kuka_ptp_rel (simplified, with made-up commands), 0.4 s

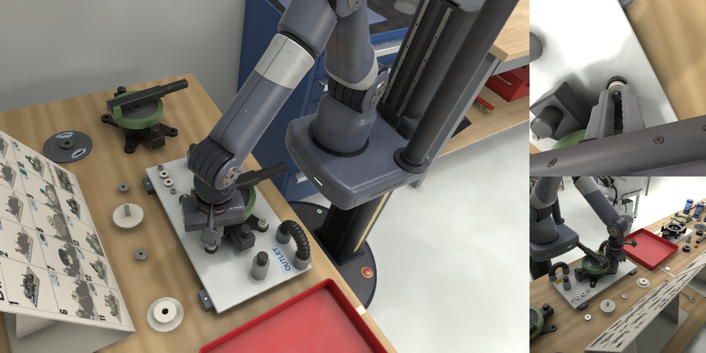R joints -18 43 89 0 48 121, 494 142 34, 0 0 -100, 97 -24 0, 12. Torso joints 543. Base. Camera 709 546 740, -42 -53 -74, -86 50 13

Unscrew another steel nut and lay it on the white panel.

PTP_REL {A1 0.05, A2 0.11, A3 -0.25, A4 0.08, A5 0.28, A6 -49.94}
GRIP(8.2)
